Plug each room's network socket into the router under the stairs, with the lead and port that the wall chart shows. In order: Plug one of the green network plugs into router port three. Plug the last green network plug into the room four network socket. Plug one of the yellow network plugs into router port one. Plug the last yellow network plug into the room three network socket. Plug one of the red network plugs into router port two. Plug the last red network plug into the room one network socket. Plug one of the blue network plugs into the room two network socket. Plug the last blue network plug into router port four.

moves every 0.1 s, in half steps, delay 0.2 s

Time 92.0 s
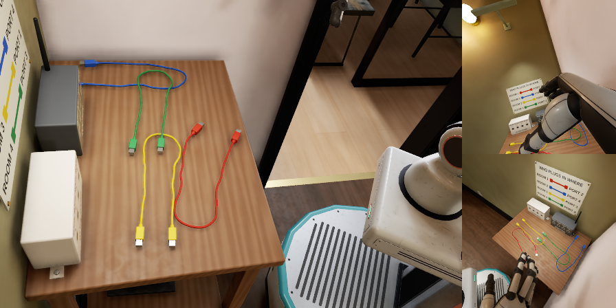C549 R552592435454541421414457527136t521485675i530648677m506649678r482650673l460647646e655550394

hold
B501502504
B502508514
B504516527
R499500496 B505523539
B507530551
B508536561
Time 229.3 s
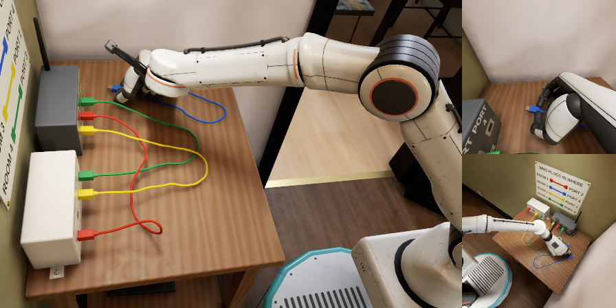C549 R459679441447585508519503598000t525550654i528580657m509562597r486557587l470557579e576583364

Rm500500496r499501496l500501497
hold
Rm500501497r499501497l500501497
R503494498502498499500
R503486495m500502498r500502498l500501498
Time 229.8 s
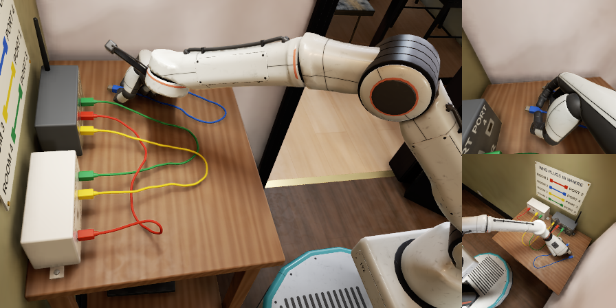C549 R459679441447585508519503598000t525550654i528580657m509562591r486558582l470558574e576583364

R504472492
R503458488500498500500
R504446482500496500500
R504438476500496500500
R506442465500494500500
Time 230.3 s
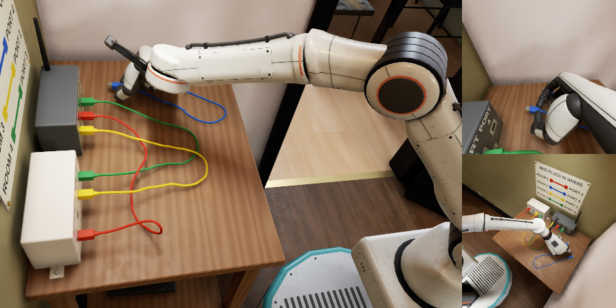C549 R459673439447585507517502599001t525550654i528580657m509564589r486560580l469559572e579578362

R509452450499494498500
R511468433499494498500
R513482416500494500500
R516492404499494498500t504515493r499501499
R516496398499492498500
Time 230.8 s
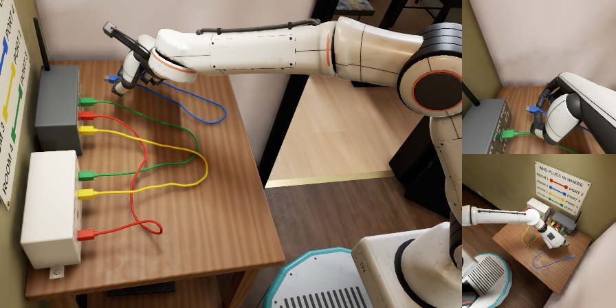C549 R460661426447585505512502599001t524550654i528580657m509564589r486560580l469559572e586570354

R516498398499492498500
R516500398499494498500
R515500396499494498500
R515500396499492498500
R515500396499492498500
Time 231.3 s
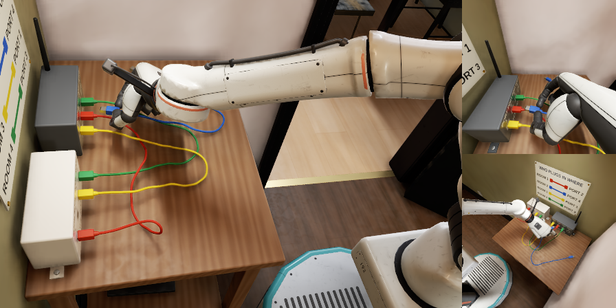C549 R464660401448585502507502600001t525550654i528580657m509564589r485561579l469559572e591564346

R515498396499492498500
R515498396499492498500
R516500398499492498500
R515502399498492497500
R513502403498492497500
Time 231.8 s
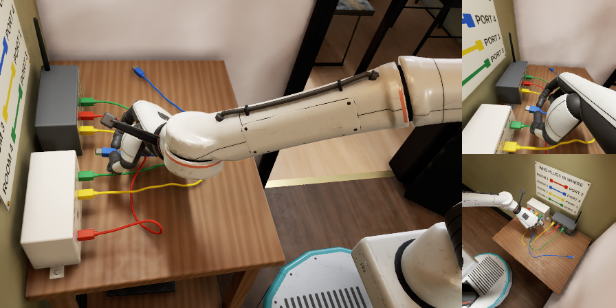C549 R468660370448586499500501600001t525550654i528580657m509564589r485561579l469559572e598559335

R508508417499492498500
R500514436499492498500
R495520458499492498500
R491524479497494500500
R492524493497494500500
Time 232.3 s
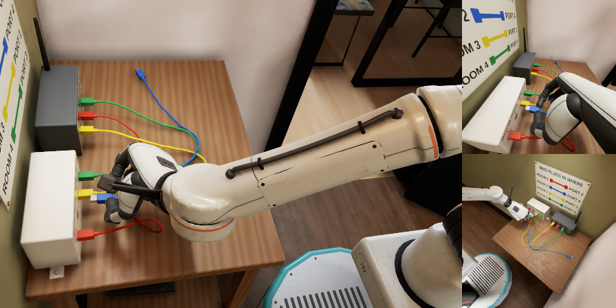C549 R470663348450587495493501600001t525550654i528580657m509564589r485561579l469559572e598560329

R493514501
R498506501500498500500
R500502500t501516493i501483491
hold
hold
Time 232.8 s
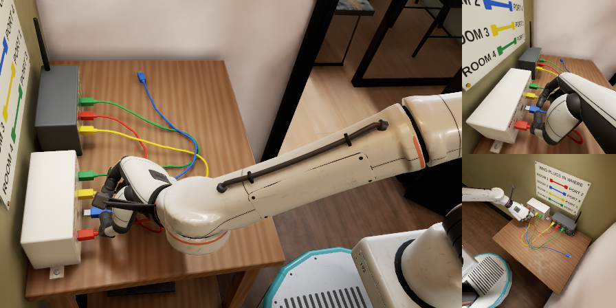C549 R468667346451587493490502599001t525550654i528580657m509564589r485561579l469559572e596561329

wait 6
R501498502
hold
hold
hold
hold
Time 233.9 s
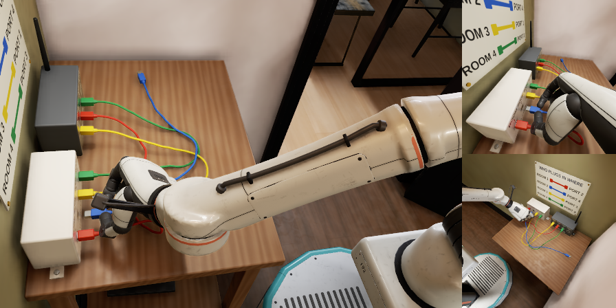C549 R468668346451587493490502599001t524550654i526580658m509564589r485561579l469559572e596561329

hold
R501496502500498503500
R498496501498496504500
R496496501497496505500
R494496499498496507500
R494496499498496507500
R494496499
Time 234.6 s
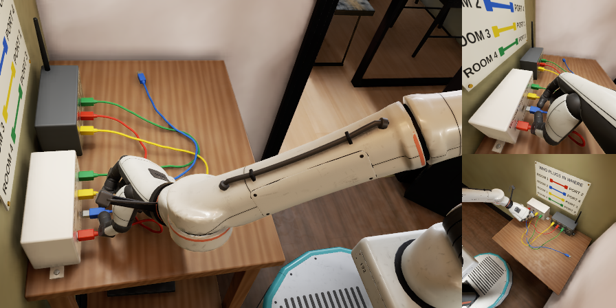C549 R466667346448585490487503599001t524550654i526580658m509564589r485561579l469559572e597560330

R492498499
R492498499
R493500498
R490498497500500500500
R489498496
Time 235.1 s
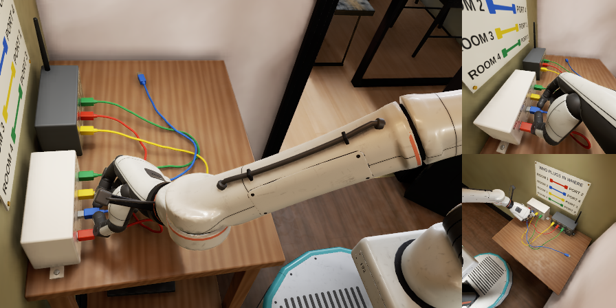C549 R464667346447584489486504599001t523550654i526580658m509564589r485561579l469559572e596561330

R489498496
R489500496
R485500494
R482502494
R481502492
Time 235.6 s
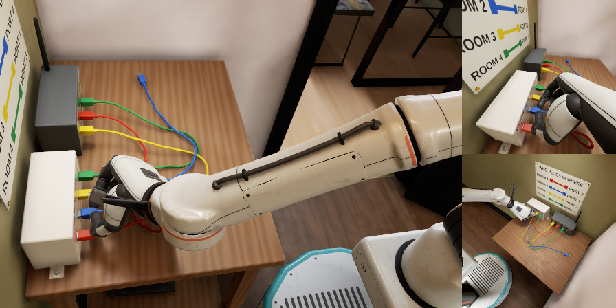C549 R463667345447584490487504599001t522550654i526580658m509564589r485561579l469559572e594562330

R478502492
R481504492
hold
hold
hold
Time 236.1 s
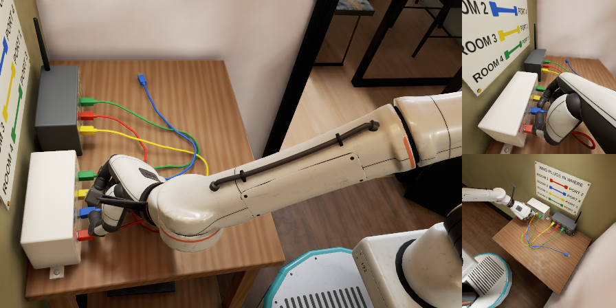C549 R462666345446584490487503599001t521550654i526581658m509564589r485561579l469559572e593562329

R483506491
R481508489
R480508488
R479506486
hold
hold
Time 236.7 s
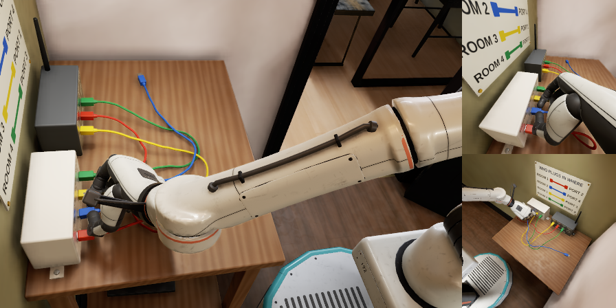C549 R462666345446584491488503599001t521550654i526581658m509564589r485561579l469559572e593563329

R493508491t503508497i502491495
R504508492t501500500i500499500l500500501
R505508493t500499500i500501500l500500501
Rt500497500i500501500l501500500
Rt500496500i500501499l501500500
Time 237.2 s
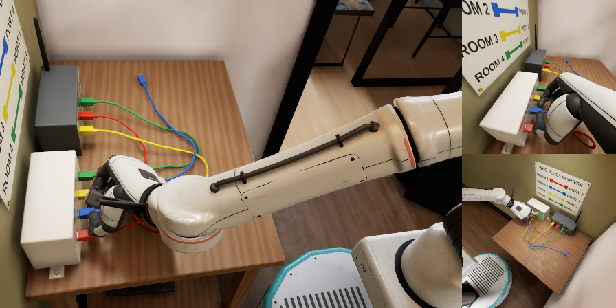C549 R462666345446583490487503599001t521551654i526582658m509564589r485561579l468559572e594562329

Rt499495500i499502499
Rt499494501
R502506499i499502500
R508506501500496497500t499494502
R514506504503494495500
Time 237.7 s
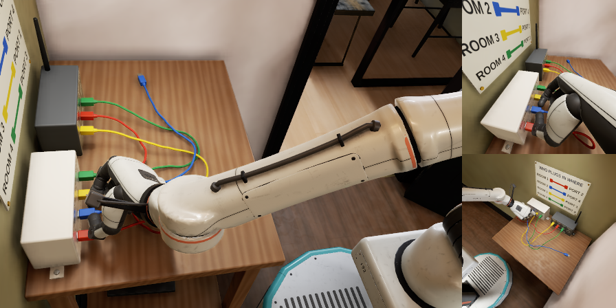C549 R462666344446584489486504599005t521548652i525585657m509564589r485561579l469559572e594562329

R515506506505494496500t499495502r501500500l499500500
R515500506505494496500t499498501
R518498506505494496500
R515498506503494498500t501501501i500501500m500499505r500498503l502498503
R511500504502496499500t502504501m500498510r500497509l501499505
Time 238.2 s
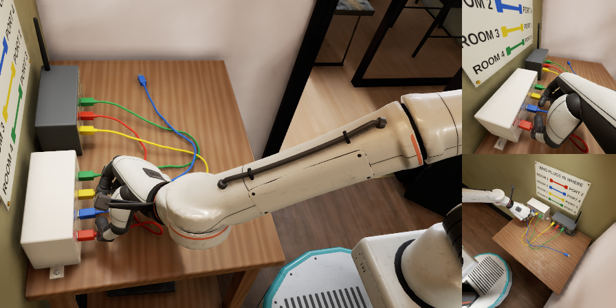C549 R465667345450586489481501598011t521542655i525586658m509564589r486561579l467559572e596561330

Rt503505500i500500499m500497511r499499507l502497508
Rt503504500m500499510r499499504l501499504
Rt502503500m500500503r500500503l502497505
Rt502502500m500500503l501498504
Rm500501503r500500503
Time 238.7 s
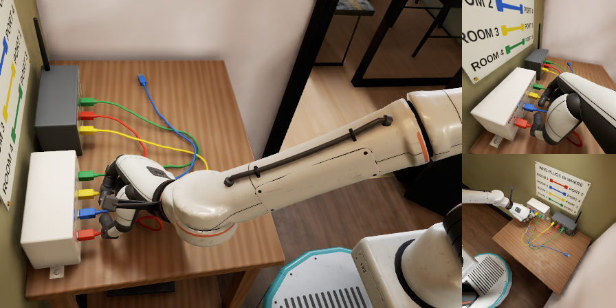C549 R467668346451587489478500598006t524547655i525587657m509561602r486558587l469556579e598560331

R500498500t500503499i500496500r500499505l500501503
Rt500505499i501495500
Ri500495500
Ri501496500
Rt499500499i500498499
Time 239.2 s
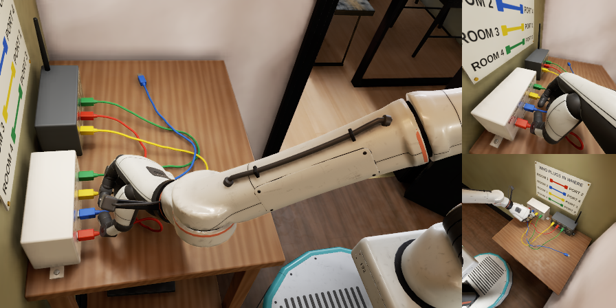C549 R467668346451587489478500598000t525552655i526582657m509562605r486557594l470556584e597560331

Rt500505497i501493496m500500497r500500497l501500498
Rt500499500i500499499m499500500r499500500l501500500
Rt501503499i501495499m500500498r500500498l500500499
Rt499499502i499502502m500500502r500500502l500500501
Rt500502500i500498500m500500501r500501500
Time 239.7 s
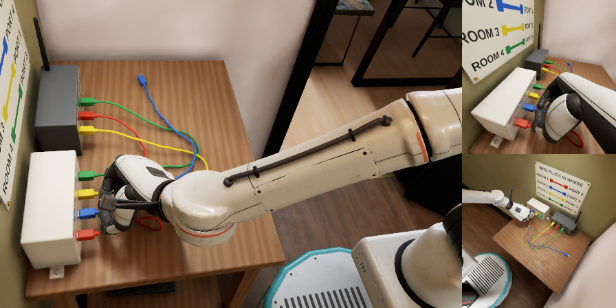C549 R467668346451587489479500598000t525554653i526578655m509562604r486557593l470556584e597560331

Rt499499501i499502501m500500502r500500501
R497498500
R493498501r500500501
R492498499
R493498498t500500501
R489498496
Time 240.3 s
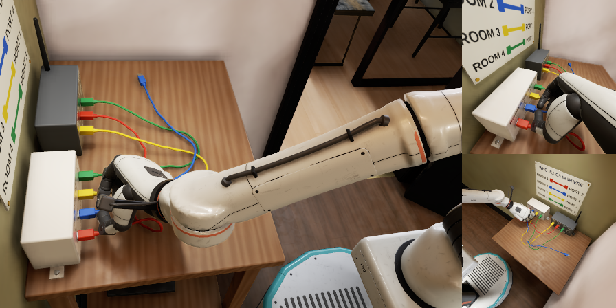C549 R466667346451587489478500598000t524554654i526579656m509561605r486557593l470556584e597560330

R486498496t501500501
R483498495
R481496495t502500501
R482496494500498500500i500501501
R482496494t503500501i500501502
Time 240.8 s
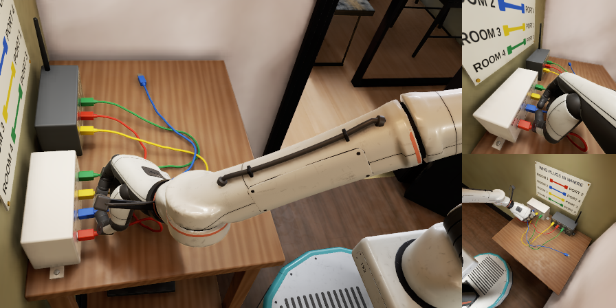C549 R465668346451587489479500598000t523554654i526579656m509562605r486557594l470556584e595561330

hold
hold
R498496497t504495501i499505502
R510496500t504491501i499509502
R511498501t504490501i499510501
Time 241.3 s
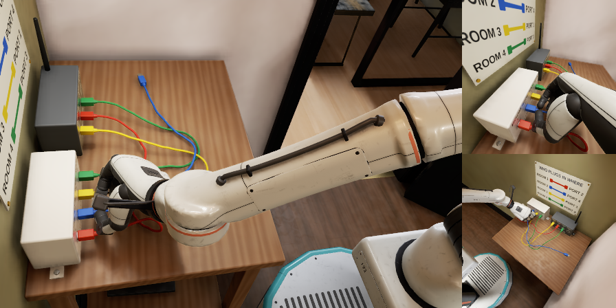C549 R465668346452587489479501598000t523554655i526579656m509562605r486557594l470556584e595561330

Rt501494500i500504500
Rt498500499i500499499
Rt497502499
hold
hold
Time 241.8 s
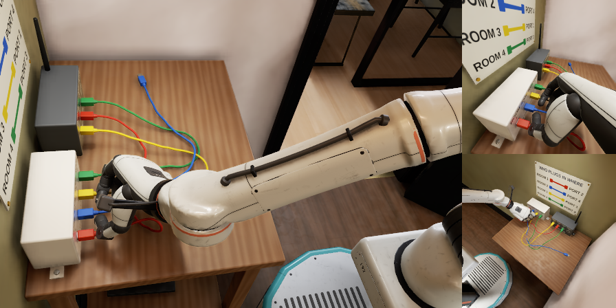C549 R466667346452587489478500598008t526545655i525587657m509562605r486557594l470556584e597560330

R504494502t500495500i499505500
R504486502500502500500t500493500i499507500
R507478505500504500500
R510472510500506500500
R512474529500510500500
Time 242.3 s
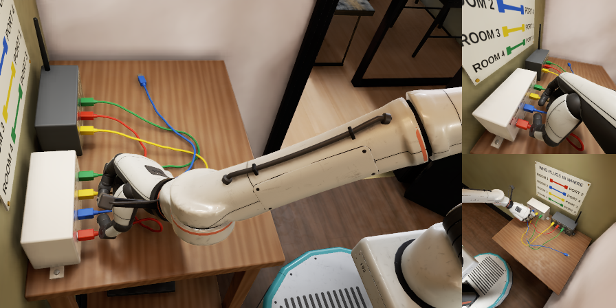C549 R467666346452587489479500598012t524543655i525591657m509562605r486557594l470556584e598560331

R510478548500514500500
R506488572498520501500
R504496589498524501500
R503504597500526500500
R502506600501526502500
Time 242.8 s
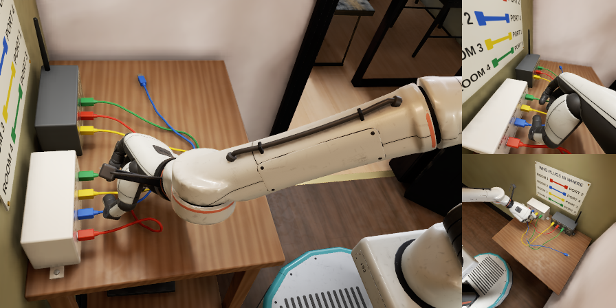C549 R469661356450587495490501600017t524539655i524593657m509562605r486557594l470556584e600559333

R501506601501528502500
R502504603501528502500
R504504602501528502500
R504504602501528502500
R501504601501528502500
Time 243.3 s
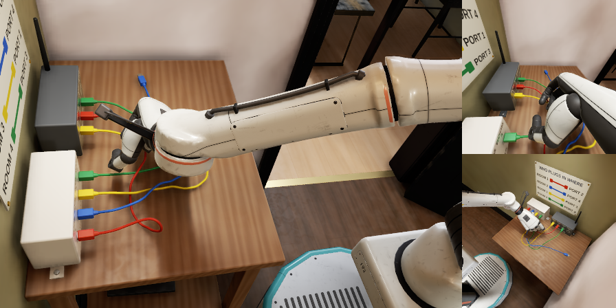C549 R469662384450586506515502599017t524539655i524593657m509562605r486557594l470556584e593563339

R502504600501528502500
R502504600501528502500
R502504600502528503500
R501506601502528503500
R500506600501526502500
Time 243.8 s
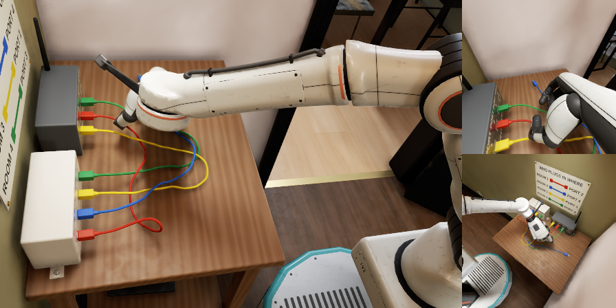C549 R469664416453586520542502591017t524539655i524594657m509562605r486557594l470556584e582572349

R501504598501526502500
R500506594501528502500
R501518578502528503500
R501530560504526502500
R500536536504524502500
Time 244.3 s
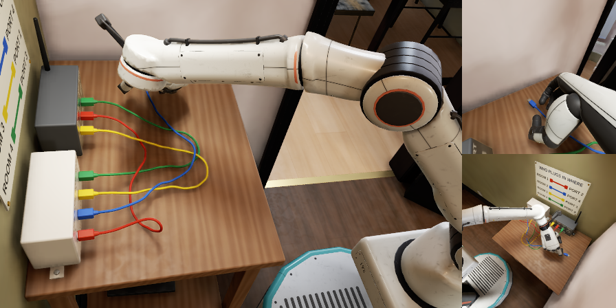C549 R470666441458586530562503578017t524539655i524594657m509562605r486557594l470556584e573584359

R500536516501520502500
R500530503501514502500
R500520500501508502500
R502508499501504502500
hold
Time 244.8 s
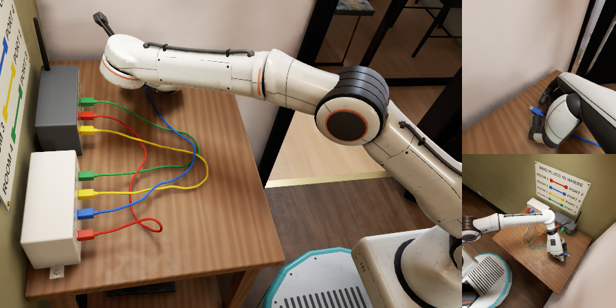C549 R470675451464585539576503564017t524539655i524594657m509562605r486557594l470556584e564600364

hold
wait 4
R503496498
hold
hold
hold
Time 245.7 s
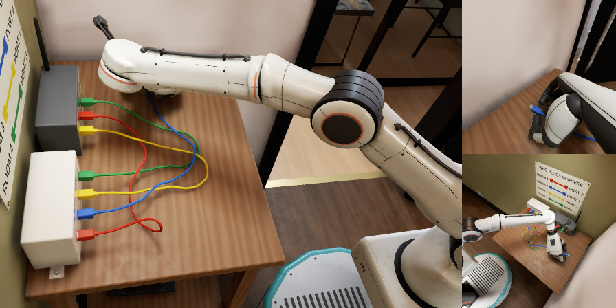C549 R470677451464585540578503563017t524539655i524594657m509562605r486557594l470556584e564601364

R503506498502500499500t500507500i501494500
R503514498
R503514498
R503504498500500500500i500494500
Ri500494500
R502498499t500501500i500494500
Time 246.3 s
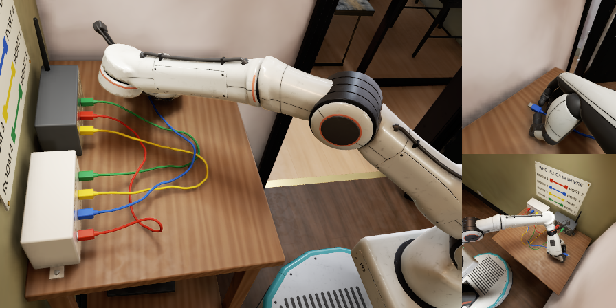C549 R470679450465585540578502563008t524546655i525588657m509562605r486557594l470556584e563602364

Rt500503500i501494499
Rt500504500i500499499
Rt500504498i501494497m500500499r500500498l501500499
Rt501510495i502489494m500500496r500500496l501500496
Rt502514492i503484491m500499495r500500496
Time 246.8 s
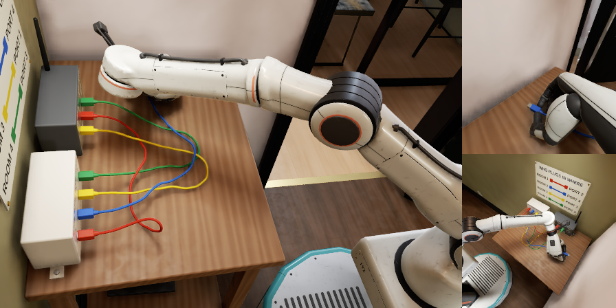C549 R470679450465585540578502563003t524548655i526582657m509562605r486557594l470556584e563602364

Rt502514493m500500495r500500496l501501496
Rt502515494i503484492m500500495r500500496l501501496
Rm500500495r500500496
Rm500500496r500501496l500501497
Ri503484491m500500496r500501496l500501497
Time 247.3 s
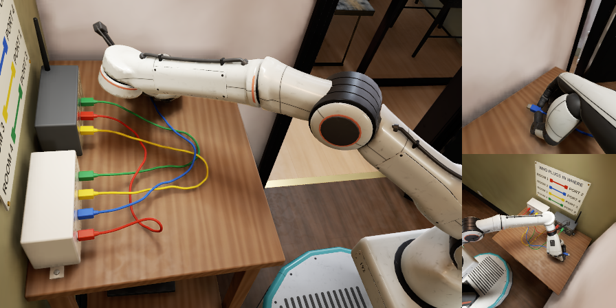C549 R470680450465585540578502563001t524549653i526581657m509561599r486557588l470557579e563602364

Rm500500496r500501496l500501497
hold
Rm500501497r499501497l500501497
hold
R502496499
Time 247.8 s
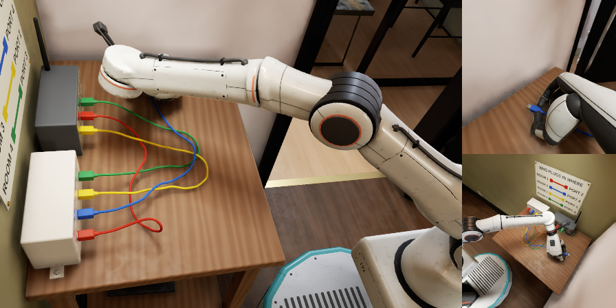C549 R470679450465585540578502563001t524549654i526581657m510562591r486558582l470558574e563602364

R502488499500498500500m500502498r500502499l500501499
R503478498500494500500
R502462496500490500500
R501452494500486500500r499502499
R498444494500482500500
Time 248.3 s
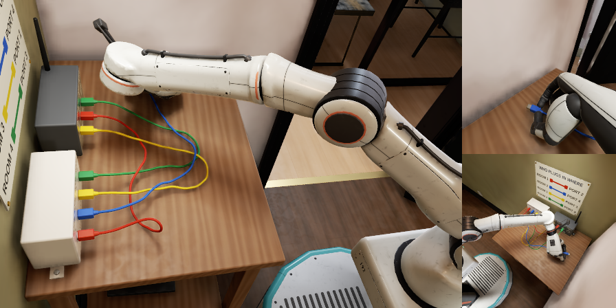C549 R470675450463585539575502566002t524549654i526581657m509564589r486560580l469560572e565598363

R495442491500478500500
R492452486500474500500
R488468479500470500500
R486482476500466500500
R482488474500462500500
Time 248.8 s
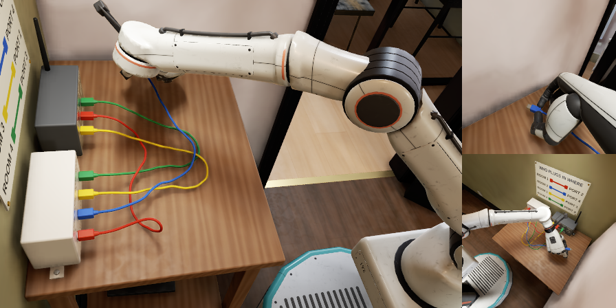C549 R467664447457585531561502579002t524549654i526581657m509564589r485561579l469560572e571587362

R481492472500462500500
R479494470498462501500
R481494472498462501500
R482494474500462500500
R479494473500462500500
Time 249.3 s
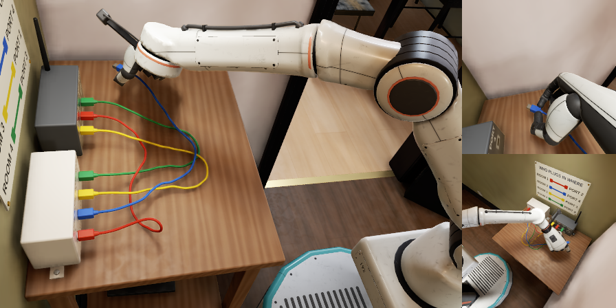C549 R461662439449585514530502595002t524549654i526581657m509564589r485561579l469560572e578578359

R479494473500462500500
R479496473500462500500
R479496476498464501500
R480506480498466501500
R482514486498468501500
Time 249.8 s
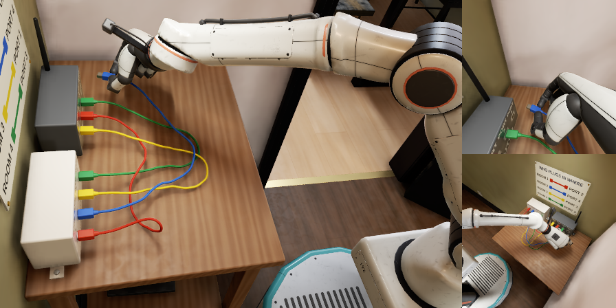C549 R455661431449586496495502600002t524549654i526581657m509564589r485561579l469560572e583574360

R484520492500474500500t503515494
R485520497501480502500
R490518497500488503500
R496512498498492501500
hold
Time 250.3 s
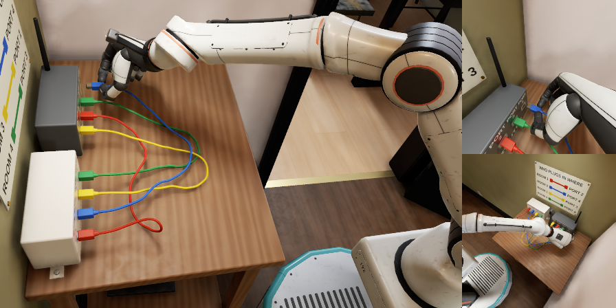C549 R450666428451586483471502596002t524549654i526581657m509564589r485561579l469560572e582576363

R502500499
hold
hold
hold
hold
hold
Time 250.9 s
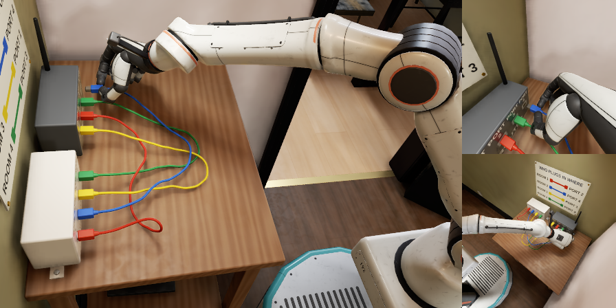C549 R449668428451585482469502595002t524549654i526581657m509564589r485561579l469560572e581578365

R500496500
R497496500500498503500
R497498500
R497498500497498502500
R496498498497498502500
R495498497
R493496498
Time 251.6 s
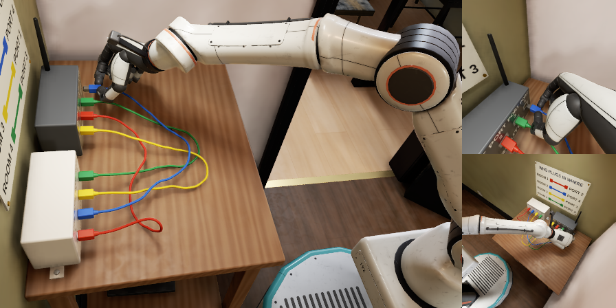C549 R448668428450584480467503594002t524549654i526581657m509564589r485561579l469560572e581578365

R492496496
R492498496
R492496496
R491496495t503516493i504483491
R488498494
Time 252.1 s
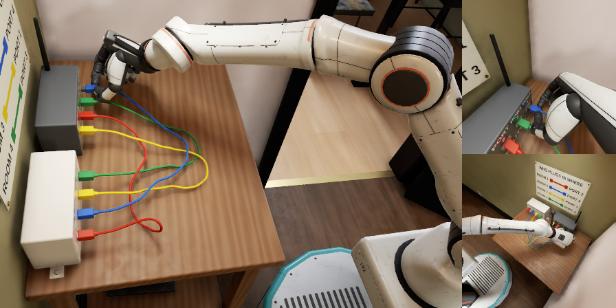C549 R446668427450584479467503594002t524549654i526581657m509564589r485561579l469560572e580580366

R487498493
R486498488
R483496485
R479496483
hold
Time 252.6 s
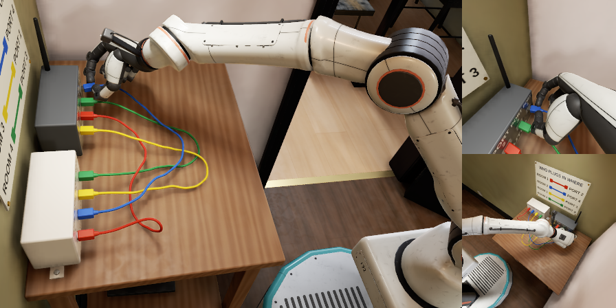C549 R444668428450584479468504595001t523550653i532581658m509564589r485561579l469560572e578581366

R483498485503496500500
hold
hold
hold
R493500485
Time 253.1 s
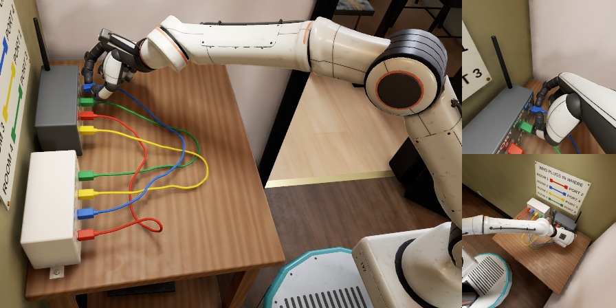C549 R444668428449584480468504595001t521550653i532580657m509564589r485561579l469560572e578581366

R501500482
R498500481
R494500482
R489502483
R488502481
R485502481
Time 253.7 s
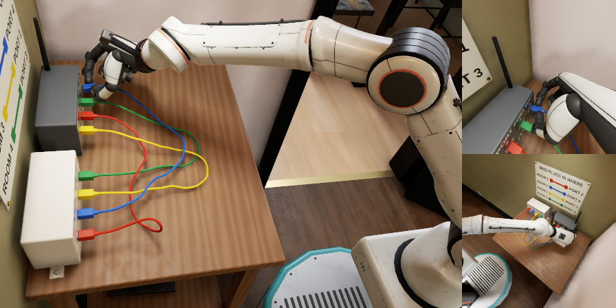C549 R444667427449584480468503595001t522551653i533582658m509564589r485561579l469560572e579580365

R484502482
R482500481
R481500479
R478500479
R477500480
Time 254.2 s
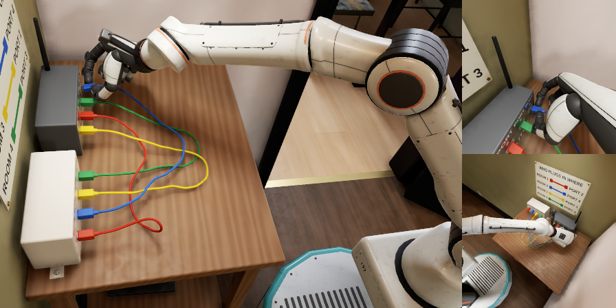C549 R444667427449584480468504595001t521551653i532582658m509564589r485561579l469560572e578581365

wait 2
R481502479
hold
R482502481i497482490
R494502482t506510497i496486492m500499504r500499502l501498503
R503502485t505502500i495496496m500497510r500498505l501498504
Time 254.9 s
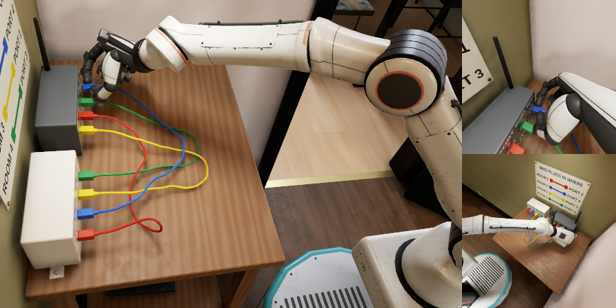C549 R443667427449584480469504595001t520551652i532582658m509564589r485561579l469560572e578582365

R506504488t505497502i497503499m499499510r500497511l502495509
Rt505497502i499503500m499498511r500498507l501497510
Rt505496502i498502500m499500508
Rt505495502i498501499m500500506r500500503
Rt505495502
